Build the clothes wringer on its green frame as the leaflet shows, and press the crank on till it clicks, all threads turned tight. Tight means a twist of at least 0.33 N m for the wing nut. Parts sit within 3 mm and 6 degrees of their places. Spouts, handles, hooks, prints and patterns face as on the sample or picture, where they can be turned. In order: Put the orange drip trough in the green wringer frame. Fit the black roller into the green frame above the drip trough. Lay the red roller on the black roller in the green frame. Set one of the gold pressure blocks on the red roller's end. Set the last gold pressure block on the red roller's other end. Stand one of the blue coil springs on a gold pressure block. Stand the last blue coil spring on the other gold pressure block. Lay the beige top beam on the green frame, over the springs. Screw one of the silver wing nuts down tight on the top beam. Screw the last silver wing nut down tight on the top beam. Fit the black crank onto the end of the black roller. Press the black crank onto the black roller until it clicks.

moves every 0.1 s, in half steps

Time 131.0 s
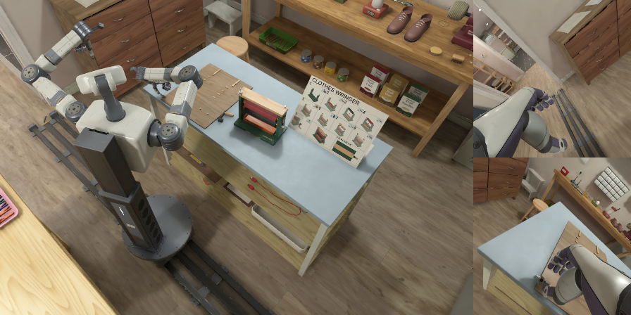C554 R383847622500600500558500581032t515523624i521570625m504570625r488570622l473573609e439775564 L289795641498600500570501429074t515498624i521409625m504409625r488409622l472407608e251776569

R502500501500500500500
R502500501
hold
R501508498e502510501
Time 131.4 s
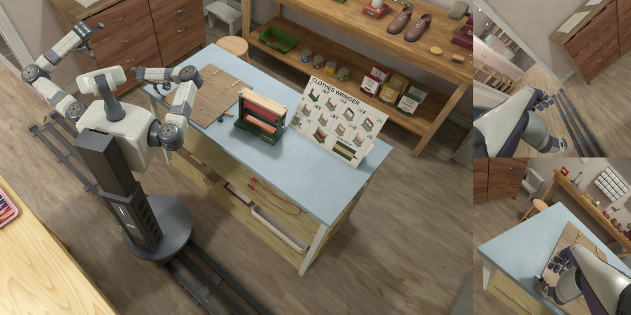C554 R383847622500600500558500581032t515523624i521570625m504570625r488570622l473573609e440775564 L289795641498600500570501429074t515498624i521409625m504409625r488409622l472407608e251776569

R503522499e503534503
R503536499500502500500e507554503
R502542501t500501500r500498500l500499500e506560500 Le500500500
R500542500t500512500i500489500m500489500r500489500l500489500e503554499
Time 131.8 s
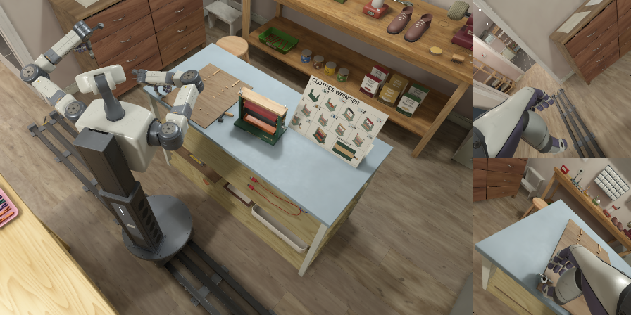C554 R384852622500600500559500581032t515524624i521570625m504570625r488570622l473572609e441783565 L289795641498600500570501429074t515498624i521409625m504409625r488409622l472407608e251775568

R500538500e503548499 Le500506500
R500524500t500503500i500497500m500498500r500496499l500495500e501532498
Rt501506498i500497499m500499500r500497499l500497500e500518500 Le503508503
R500502500500500500500t501508498i500496499r500497500l500496500
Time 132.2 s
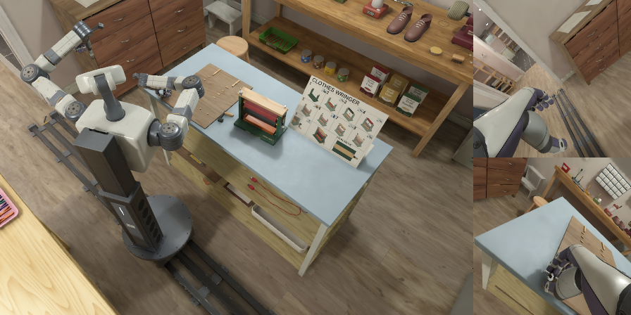C554 R384858622500600500559500581016t515532624i521562625m504563625r488561621l472563610e441790564 L289795641498600500570501429074t515498624i521409625m504409625r488409622l472407608e251775568

Rt501510498m500497500r500498500l500498500
Rt501508498i499495499m500498499r500498500l500498500
Rt501510497i499493498m500497499r500497500l500498500
Rt501511497i499492498m500496499
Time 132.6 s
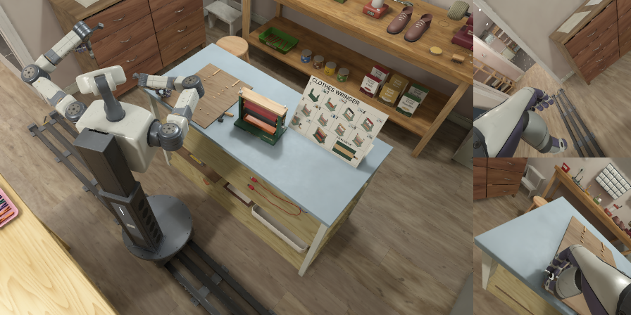C554 R384858622500600500559500581011t515536624i521562625m504562625r488558622l472560610e441790564 L289795641498600500570501429074t515498624i521409625m504409625r488409622l472407608e251776569

Rt501512496i500491497m500496499r500498499
Rt501513496i500491497r500497499l500499500
Rt501515495i500490497m500496498
Rt501516494i499490497r500498499e492474503
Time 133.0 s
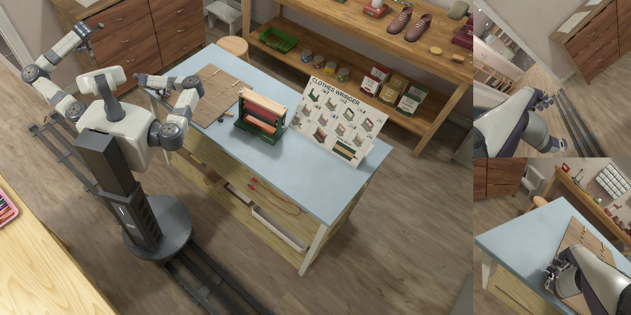C554 R384858622500600500559500581010t516536624i522560625m504561625r487557622l472558610e441790564 L289795641498600500570501429074t515498624i521409625m504409625r488409622l472407608e251776569

Re483446504 Le501504503
Re477428504
Re471432502 Le498496499
Re474446501
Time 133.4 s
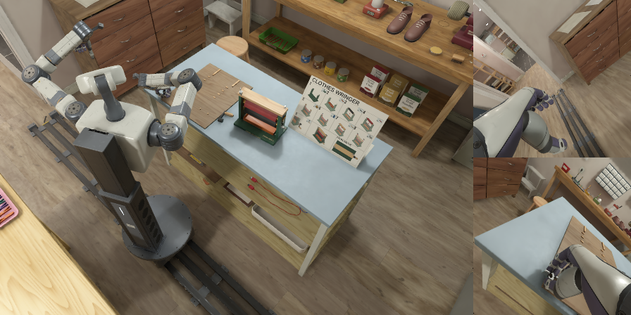C554 R383858622500600500559500581010t516536624i521561626m504561625r487557621l472558610e437779565 L289795641498600500570501429074t515498624i521409625m504409625r488409622l472407608e251776569

hold
Rt500515495i499489496
hold
hold
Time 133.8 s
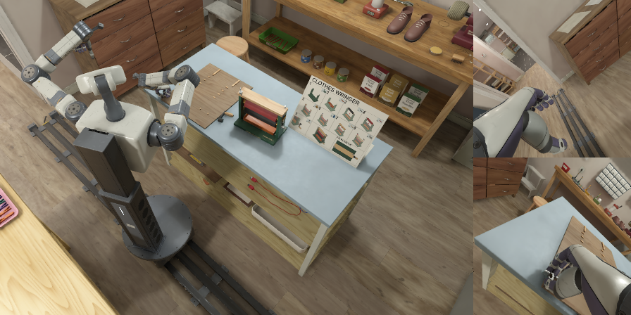C554 R384858622500600500559500581010t515536624i521560625m504561625r487557621l472558610e435775565 L289795641498600500570501429074t515498624i521409625m504409625r488409622l472407608e251776569

R500486500e507500498
R503466499e520506497
R517440494500496500500e549502491
R537422487500492500500e569486484
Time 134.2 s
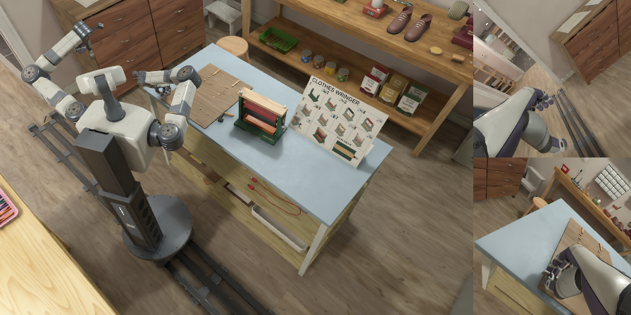C554 R384852622500600500558500581010t515536624i521560625m504561625r487557621l472558610e439775564 L289795641498600500570501429074t515498624i521409625m504409625r488409622l472407608e251776569

R568416473500484500500e597456467
R595414460500478500500e618444450
R611418451500476500500e632442431
R616422451499474502500e632448416
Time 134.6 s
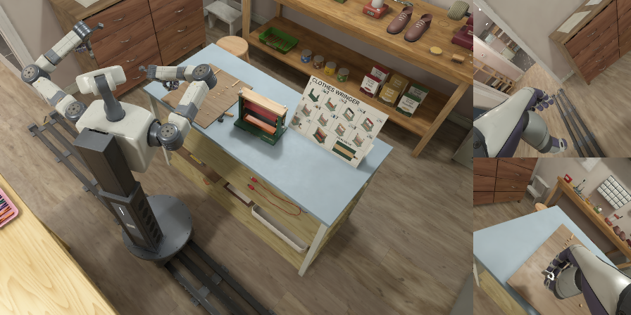C554 R401836615500600500548500588010t515536624i521560625m504561625r487557621l472558610e461766556 L289795641498600500570501429074t515498624i521409625m504409625r488409622l472407608e251776569

R616426451497474501500e626456403
R616426451498474499500t499516495e619466392
R616426451500474500500e610478382
R618424450500472500500e601486372
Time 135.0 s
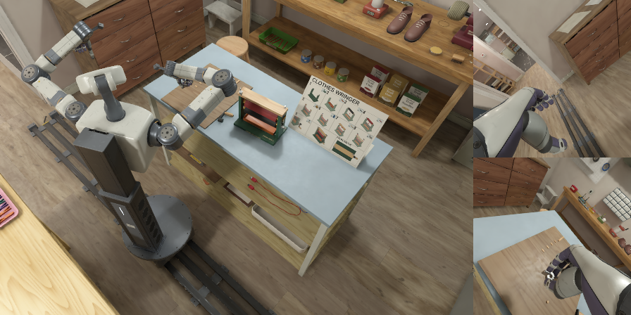C554 R423821606500600500532500595010t514536624i521560625m504561625r487557621l472558610e484759535 L289795641498600500570501429074t515498624i521409625m504409625r488409622l472407608e251776569

R618426450500472500500e590498368
R616426451498474499500t500515495i500491497m500497499e574504370
R618428452498474499500t500511496i500493498r500499500
R620428450498472499500t499509497i500494498m500498500
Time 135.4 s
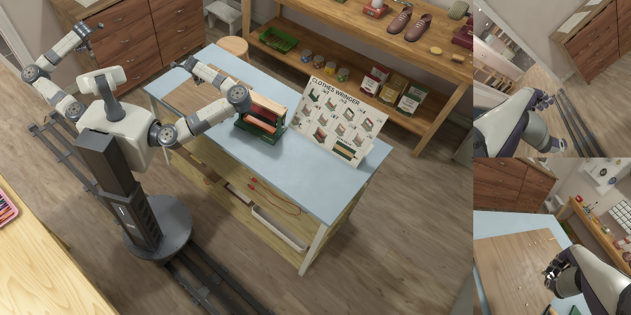C554 R446807596500600500514500599010t514535624i521560625m504561625r487558622l472558610e499760510 L289795641498600500570501429074t515498624i521409625m504409625r488409622l472407608e251776569

R623436449500472500500t499508497
R626444446500472500500r501498499
R629458445500472500500e521536401
R633466445498472499500t500510497e515536413
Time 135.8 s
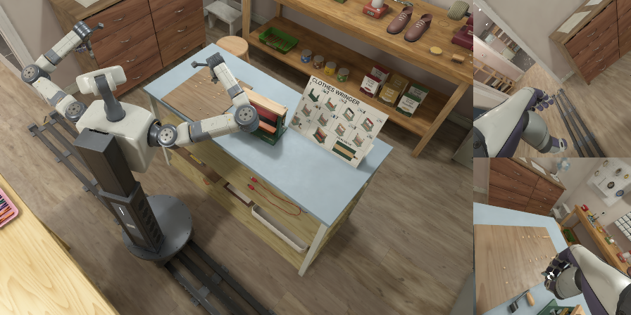C554 R470796586499600500496500600011t514535624i521560625m504561625r488558622l472558610e506767489 L289795641498600500570501429074t515498624i521409625m504409625r488409622l472407608e251776569

R633478445499472497500t501513496i499493498e509534428
R634488443499472497500t501515495i499492498m501497499e505534438
R634500443500472500500t501517494i499491497m501496498e502532445
R636504444500472500500t501516495e500524461
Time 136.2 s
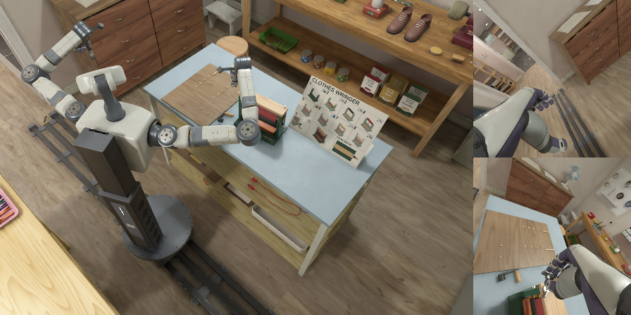C554 R496793575500600500478500597010t514535624i521560625m504561625r488558622l472558610e508774476 L289795641498600500570501429074t515498624i521409625m504409625r488409622l472407608e251776569

R636506444500472500500t501514495e499518474
R633506445499472497500i500492497m500497499e499506491
R636508444499472497500
R634508443499474497500
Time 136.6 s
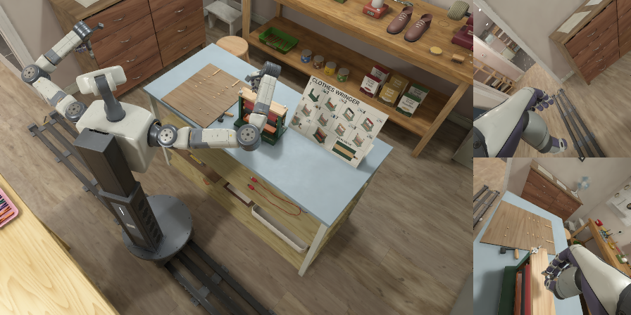C554 R522794564500600500460500592010t514535624i521560625m504561625r488558622l472558610e508776473 L289795641498600500570501429074t515498624i521409625m504409625r488409622l472407608e251776569

R633510445501474498500t501515495i499491497m500496498
R631510446501474498500
R613514454498476499500t501516495i499490497e497466574
R592516463498482499500
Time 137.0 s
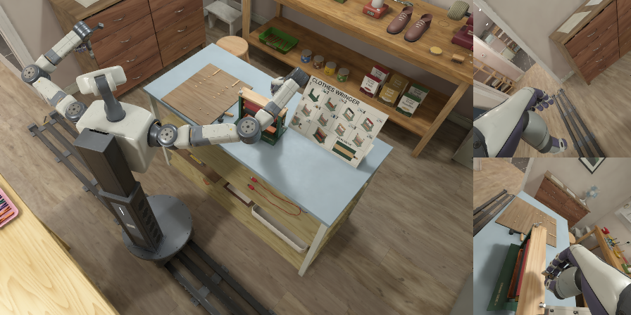C554 R547797553499600500445499584010t514536624i521560625m504561625r488558622l472558610e508772482 L289795641498600500570501429074t515498624i521409625m504409625r488409622l472407608e251776569

R563520475499488497500
R538524485499492497500
R517518494t501513495i500491497m501497499
Rt500508497i500494498m500498499
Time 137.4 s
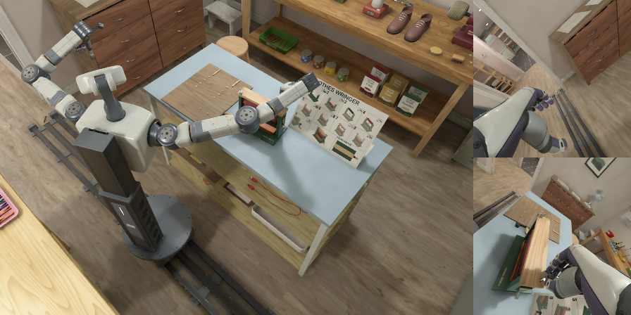C554 R556800550499600500440500580010t514536624i521560626m504561625r488558622l472558610e506770493 L289795641498600500570501429074t515498624i521409625m504409625r488409622l472407608e251776569

Rt500507498r500498499
hold
Rt501511497i499494498
R500504500498500499500t501512496r500499500
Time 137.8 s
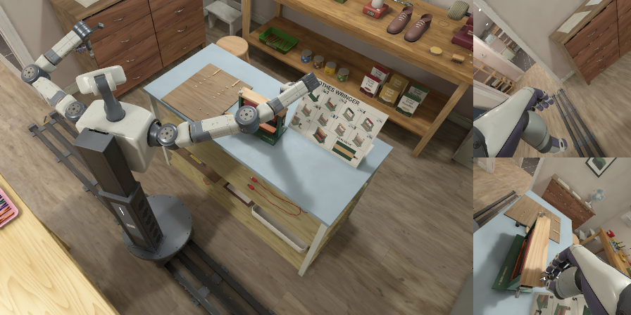C554 R556801550500600500440500580011t514534624i521560625m504560625r488558621l472558610e506770493 L289795641498600500570501429074t515498624i521409625m504409625r488409622l472407608e251776569

R499510497
R497516497496500499500m501498500
R499516497
R500514500i500492497r500498499
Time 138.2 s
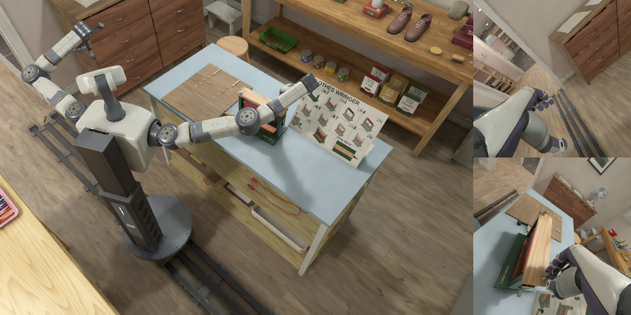C554 R556803549501600498440502580011t515535624i521560625m504561626r487559622l472558610e507771491 L289795641498600500570501429074t515498624i521409625m504409625r488409622l472407608e251776569

R500512500
R500508500
R500504500
hold
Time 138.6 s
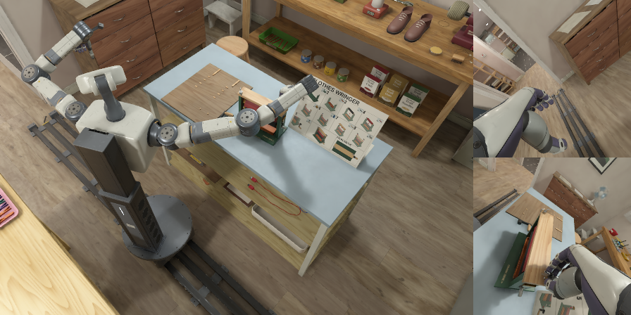C554 R556805549501600498440502580010t514535624i521560625m504561626r487558622l472558610e507772490 L289795641498600500570501429074t515498624i521409625m504409625r488409622l472407608e251776569

hold
R500506500
R500510500
R500510500
Rt501509498i499495499
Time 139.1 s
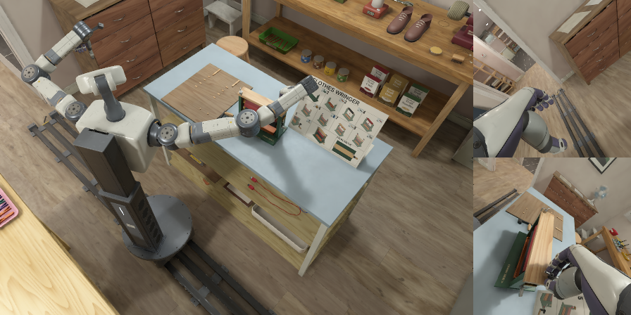C554 R556806549501600498440502580010t514535624i521559625m504561626r487558621l472558610e507772490 L289795641498600500570501429074t515498624i521409625m504409625r488409622l472407608e251776569

R500500500t500503499i500499500m500499500r500499500
R499498502t500499500i500501500m500501500r500501500l500501500
Rt500497500i500503500m500504500r500504500l500504500
R497498501t500496500i500505500m500506500r500505500l500506500
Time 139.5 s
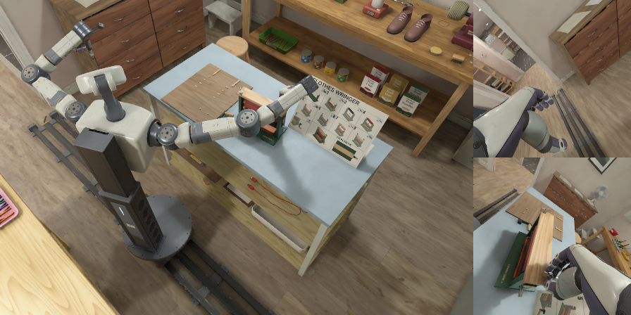C554 R556806549501600498440502580013t514533624i521560625m504561626r487558621l472558610e507772490 L289795641498600500570501429074t515498624i521409625m504409625r488409622l472407608e251776569

R486496503502502501500t500484500i500516500m500514500r500516500l500517500
R473494504504504501500i500513500l500516500
R460494508504506501500t501490500r500511500l500512499
R458496514502506501500t501498500m500502500
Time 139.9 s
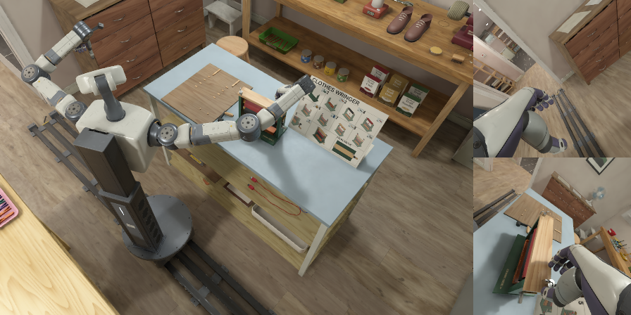C554 R551805550500600499442501581043t514518625i521575625m504575626r487575622l472576609e508774483 L289795641498600500570501429074t515498624i521409625m504409625r488409622l472407608e251776569

R466500527500506500500
R477500543500508500500
R497500552500508500500
R515500551502508501500t501505499
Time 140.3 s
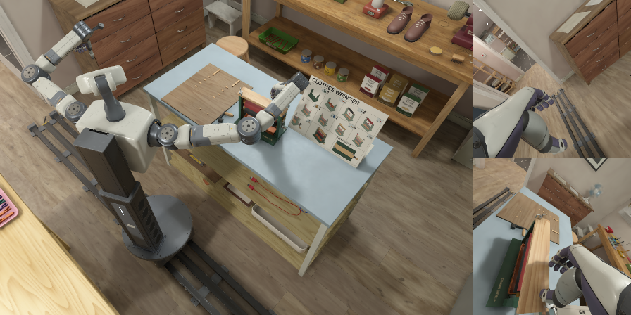C554 R547805555500600499446501584046t515514625i521576625m504575626r487576622l472578609e508775483 L289795641498600500570501429074t515498624i521409625m504409625r488409622l472407608e251776569

R537502538502508501500t500506499e493478566
R550502522500508500500t498506499
R553500497501508498500
R547502478501506498500t496501500
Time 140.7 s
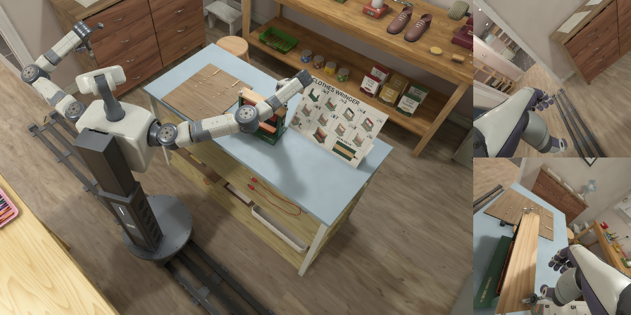C554 R554805562500600500451500587039t517522624i521576625m504575626r487576622l472578609e506771495 L289795641498600500570501429074t515498624i521409625m504409625r488409622l472407608e251776569

R531502459500506500500t496499500
R513502449500508500500t497497500
R490502449500508500500t498495500
R471502459500508500500t500494501
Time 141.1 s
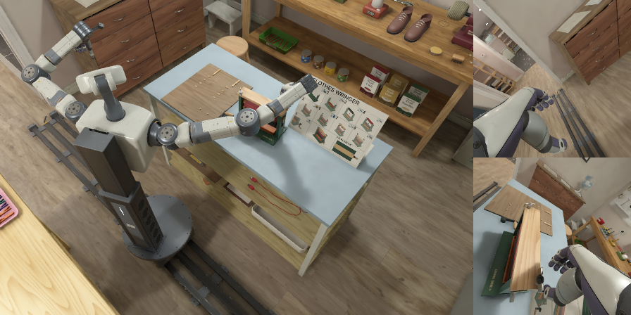C554 R558805554500600500455500589038t513523623i521576625m504575626r487576622l472578609e507772488 L289795641498600500570501429074t515498624i521409625m504409625r488409622l472407608e251776569

R456500481500508500500t501494501
R448500501500508500500t502495501
R455500523500506500500t503496501
R468500539500506500500t505499500
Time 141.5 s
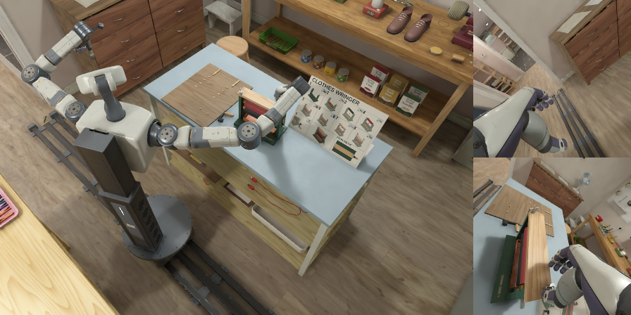C554 R549805552501600500460501591046t511515624i521576625m504575626r487576622l472578609e508776475 L289795641498600500570501429074t515498624i521409625m504409625r488409622l472407608e251776569

R489500549500508500500
R507500552500508500500t505504500
R531500542502508501500t503507500
R544500530502508501500t501509500
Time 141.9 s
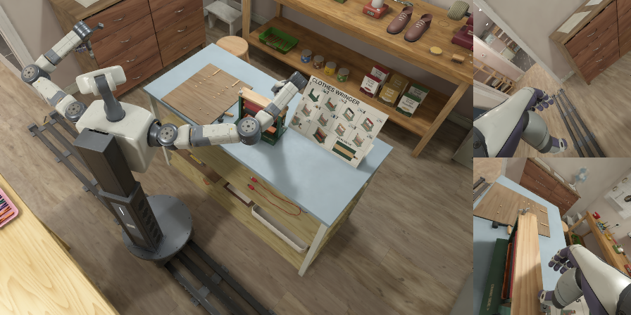C554 R550805561500600499464501593049t519512625i521576625m504575626r487576622l472578609e508774482 L289795641498600500570501429074t515498624i521409625m504409625r488409622l472407608e251776569

R552500505500508500500t498509499
R551502485500508500500t495506499
R538502463500508500500t494502500e500492496
R521502452500508500500t494499500
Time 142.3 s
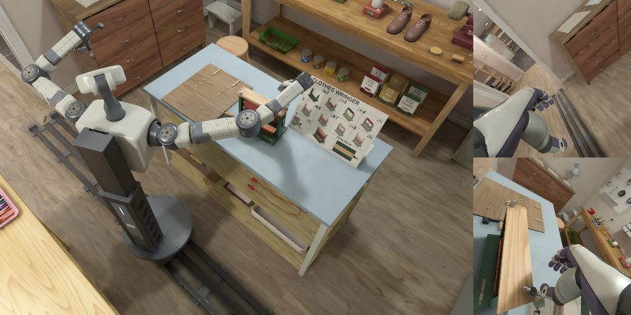C554 R558805560500600500470500595037t517524624i521576625m504575626r487576622l472578609e507773489 L289795641498600500570501429074t515498624i521409625m504409625r488409622l472407608e251776569

R499502448501506498500t496497500
R477502455500506500500t497495500
R460502471500508500500t499493501
R452500492500508500500t501493501
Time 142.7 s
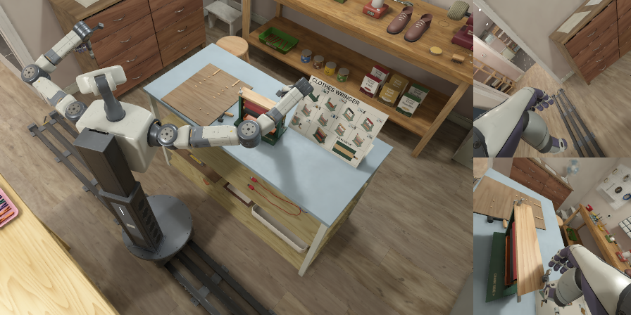C554 R556806552500600500474500597039t511522624i521576625m504575626r487576622l472578609e508776475 L289795641498600500570501429074t515498624i521409625m504409625r488409622l472407608e251776569

R455500517500508500500t503494501
R463498535500508500500t505497501
R481500548500508500500
R501500552502508501500t506502500
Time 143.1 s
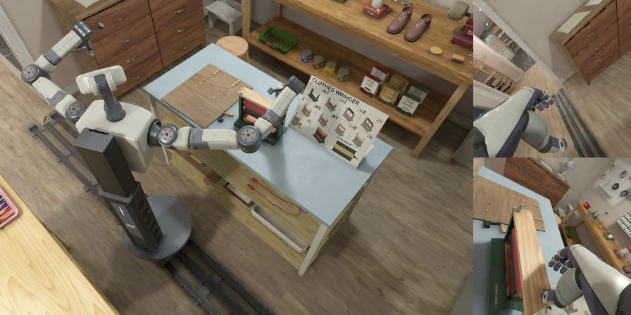C554 R549806555501600499479501598047t512513625i521576625m504575626r487576622l472578609e508777472 L289795641498600500570501429074t515498624i521409625m504409625r488409622l472407608e251776569

R525500546502508501500t505505500
R541500533500508500500t503507499
R551500513500506500500t500508499
R552500493500506500500t497508499
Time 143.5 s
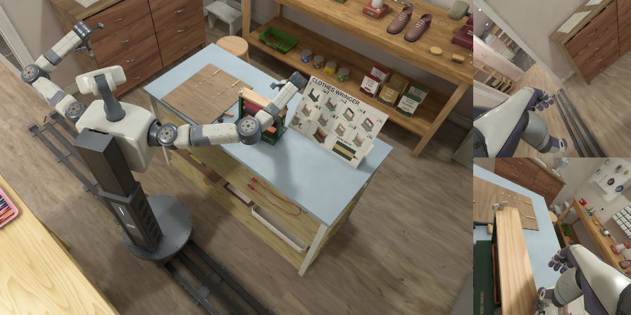C554 R555805563500600500484500599044t520517624i521576625m504575626r487576622l472578609e508774482 L289795641498600500570501429074t515498624i521409625m504409625r488409622l472407608e251776569

R542502469500508500500t495504499
R527504453500508500500t494501500
R505502448501508498500t495498500
R485502451500508500500t496496501
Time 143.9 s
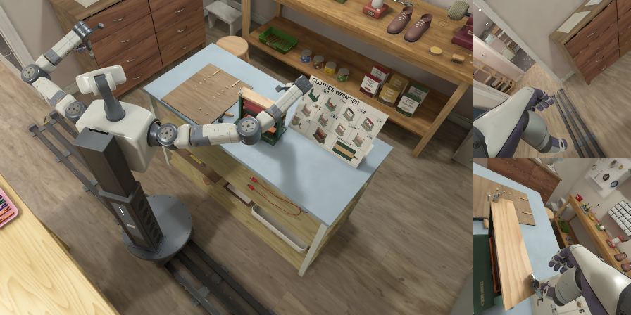C554 R561806556500600500490500599037t515524623i521576625m504575626r487576622l472578609e508775479 L289795641498600500570501429074t515498624i521409625m504409625r488409622l472407608e251776569

R464500466500508500500t498495501
R453500484500506500500t499494501
R451500509500506500500t501494501
R459500529500508500500t503495501
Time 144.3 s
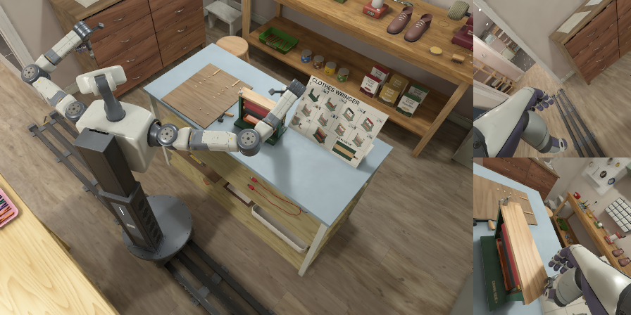C554 R553806552501600500494500600042t510518624i521576625m504575626r487576622l472578609e507779468 L289795641498600500570501429074t515498624i521409625m504409625r488409622l472407608e251776569

R476500544500508500500t505497500
R495500552500508500500t506500500
R520500548500508500500t505503500e503476546
R536500540502508501500t504506500e504474551
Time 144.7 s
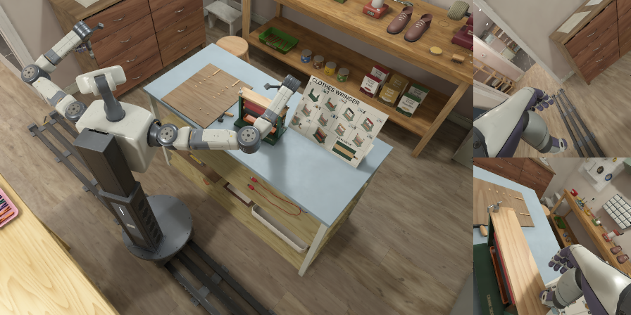C554 R551806560500600499500501600049t516511625i521576625m504575626r487576622l472578609e508777473 L289795641498600500570501429074t515498624i521409625m504409625r488409622l472407608e251776569

R549500517502508501500t502508499e501478541
R553502497500508500500t499508499
R547502473500508500500t497507499
R533502459501506498500t495504500
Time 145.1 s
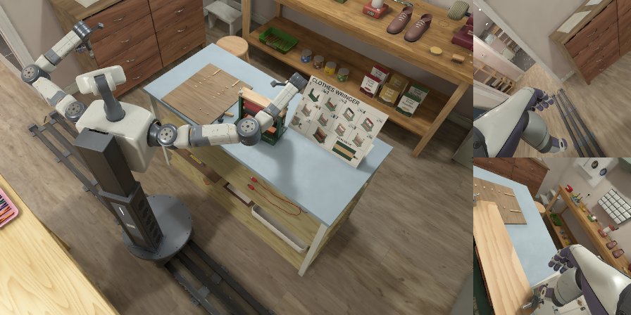C554 R559806562500600500505500600041t520520624i521576625m504575626r487576622l472578609e508774479 L289795641498600500570501429074t515498624i521409625m504409625r488409622l472407608e251776569

R511502449500508500500t495501500
R490502449500508500500t495498500
R470500460500508500500t497495501
R457500479500506500500t498493501
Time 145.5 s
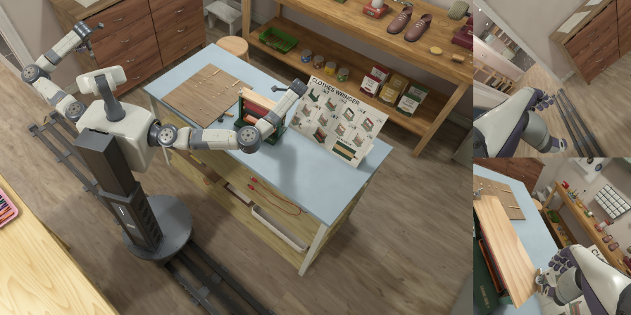C554 R560806552500600500511500599037t513524624i521576625m504575626r487576622l472578609e507778470 L289795641498600500570501429074t515498624i521409625m504409625r488409622l472407608e251776569

R457498500500506500500t500493501
R463500513500506500500t502494501
R475500520t503495500
R484500519500504500500t505497500
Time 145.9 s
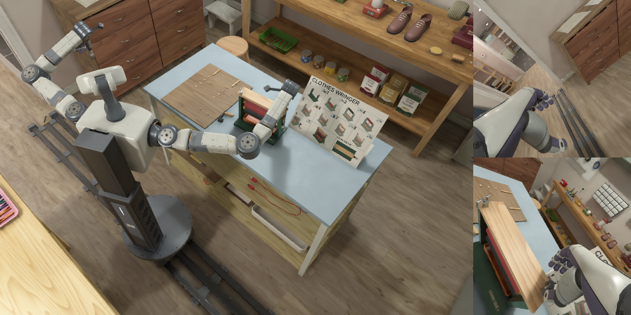C554 R553806553501600500514500599045t511516624i521576625m504575626r487576622l472578609e507780465 L289795641498600500570501429074t515498624i521409625m504409625r488409622l472407608e251776569

R492500514
Rt505502500
Rt505504500
Rt504505500
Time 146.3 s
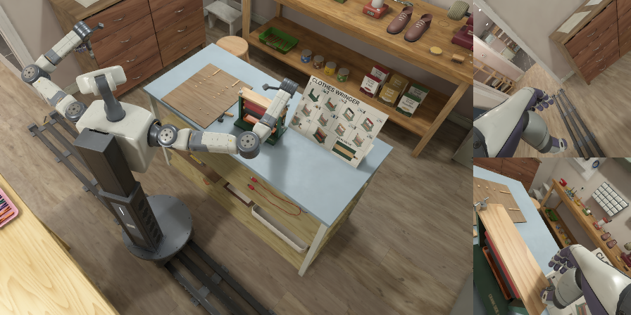C554 R552806555500600500515500599047t514514624i521576625m504575626r487576622l472578609e507780466 L289795641498600500570501429074t515498624i521409625m504409625r488409622l472407608e251776569

Rt504505500
Rt503505500
Rt503505500
Rt502505500
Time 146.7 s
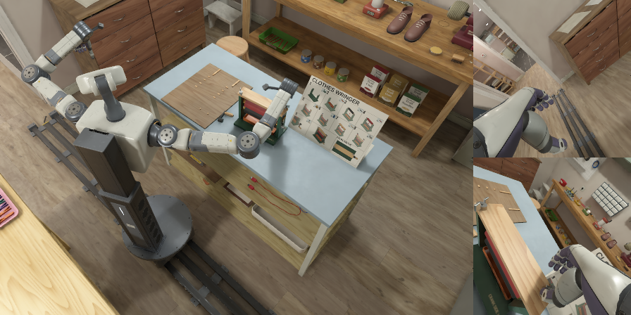C554 R552806555500600500515500599044t516516625i521576625m504575626r487576622l472578609e507780466 L289795641498600500570501429074t515498624i521409625m504409625r488409622l472407608e251776569

hold
Rt502504500
R503498493501496503500
R506496479502490507500t501504499
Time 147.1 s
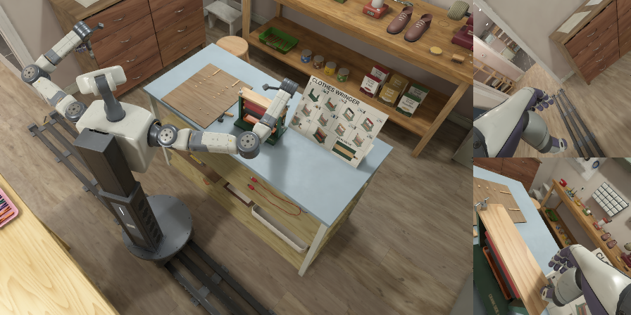C554 R552806555500600500514500599042t516518625i521576625m504575626r487576622l472578609e507780466 L289795641498600500570501429074t515498624i521409625m504409625r488409622l472407608e251776569

R508496473500486511500
R506500474499484513500t499503500i500498500m500497500r501498500l501496500
R504500484500484511500t498510500i500488500m500487499r501488500l501487500
R500500494501488509500r500488500l500487500
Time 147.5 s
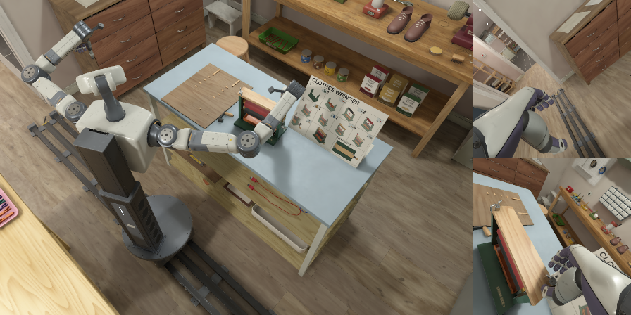C554 R553806550493600500504500600033t516524624i521572625m504571626r488572622l473573609e507779467 L289795641498600500570501429074t515498624i521409625m504409625r488409622l472407608e251776569

R500498500502492507500t499510500i500488500m500487500r500488500l500488500
Rt500501500i500499500m499500500r500494500l500496500
R500500500500512500500t501512496i499493498m500497499r500495500l500497500
R499502502498530499500t500503500i500495500m500496500r500496500l500498500
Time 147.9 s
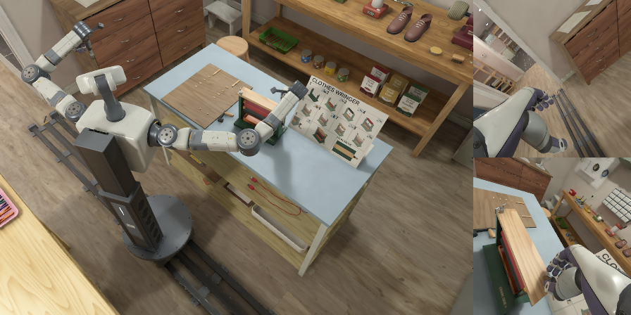C554 R553805550490599500503500600014t516534624i521562625m504562625r488561622l472562609e507779468 L289795641498600500570501429074t515498624i521409625m504409625r488409622l472407608e251776569

R500500504500546500500t499501501i500496500m500496500
R502500505500558500500t499496501m500501500r500498500l500497500
R502502505500564500500t502515494i499494497m500497498r500498500
R502502505500568500500t504530486i499487494m500494497r500496498
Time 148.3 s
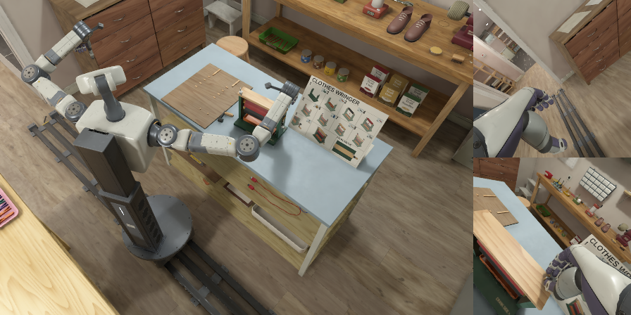C554 R553805551491599503538500593009t515535624i521557624m504560625r487558622l472559609e506782462 L289795641498600500570501429074t515498624i521409625m504409625r488409622l472407608e251776569

R502502507500568500500t505533483i499485493m501491496r501494498
R503500508500568500500t503528485m501489495r501494498
R503500508500566500500t504530483i500486493m501489495
R505500509500568500500
